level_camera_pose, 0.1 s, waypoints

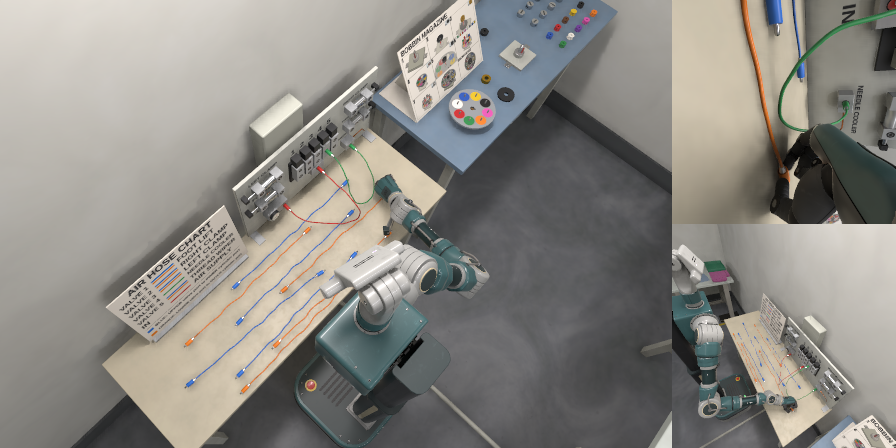R 275 1700 868, 40 71 58, -82 -1 57, 3, tips 17 33 106, 18 59 108, 6 44 74, -10 40 66, -22 39 59. Base. Camera 1702, 4 92 39, 100 -4 0
R569925467540571558418499557003t500500500i500500500m500500500r500500500l500500500 B500500500

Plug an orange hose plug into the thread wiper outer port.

R569925467540572557419499558000t502511494i503490493m500500497r500500497l501501498
